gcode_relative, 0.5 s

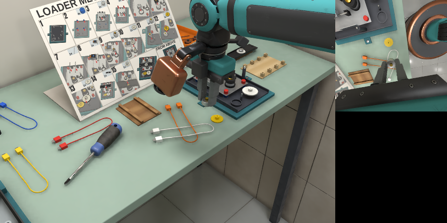R 330 328 940, -1 1 -100, -63 -78 0, 23. Base. Camera -414 302 1460, 79 13 -61, 16 -99 0

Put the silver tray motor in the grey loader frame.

G91 G1 X74.3 Y-60.7 Z-25.2 A0.0 B0.0 C0.0 S0.4
